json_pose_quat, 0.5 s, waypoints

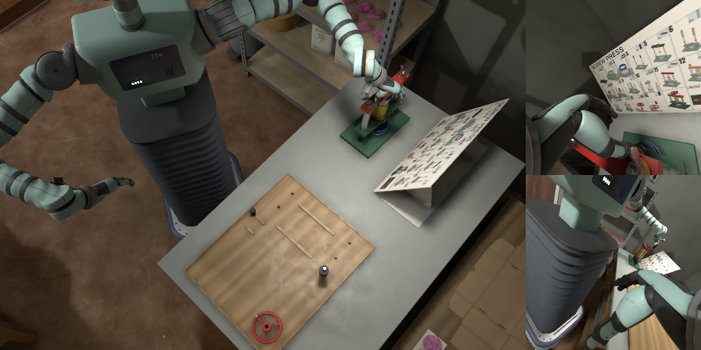R 311 -199 286, -27 0 -96, -25 97 7, 81, tips 13 -10 103, 18 89 104, 3 90 105. L 257 682 257, 0 0 -100, -27 -96 0, 45, tips 14 -11 105, 18 -69 106, 4 -69 105. Base. Camera 976 129 1447, -44 8 -89, 28 96 -6
{"right": {"position": [0.311, -0.199, 0.286], "rotation": [0.133, 0.130, -0.982, -0.017], "gripper": 0.081, "thumb": [0.013, -0.010, 0.103], "index": [0.018, 0.089, 0.104], "middle": [0.003, 0.090, 0.105]}, "left": {"position": [0.257, 0.682, 0.257], "rotation": [0.001, 0.991, -0.136, -0.001], "gripper": 0.045, "thumb": [0.014, -0.011, 0.105], "index": [0.018, -0.069, 0.106], "middle": [0.004, -0.069, 0.105]}, "base": [0.000, 0.000, 0.000]}

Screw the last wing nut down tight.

{"right": {"position": [0.312, -0.199, 0.286]}, "left": {"position": [0.250, 0.664, 0.280], "rotation": [-0.004, 0.987, -0.161, -0.001], "gripper": 0.029, "thumb": [0.013, -0.019, 0.105], "index": [0.018, -0.058, 0.106], "middle": [0.004, -0.058, 0.105]}}
